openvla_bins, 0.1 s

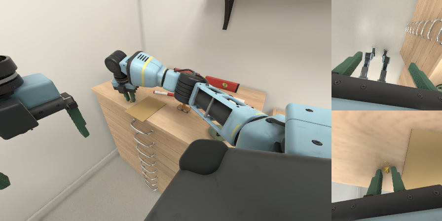R -184 -60 660, 5 64 77, 96 17 -21, 22. L -207 71 220, 0 79 62, 60 -49 63, 110. Camera 379, 0 -79 -62

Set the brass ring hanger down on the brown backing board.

128 128 127 118 128 130 51 128 128 128 128 128 128 255
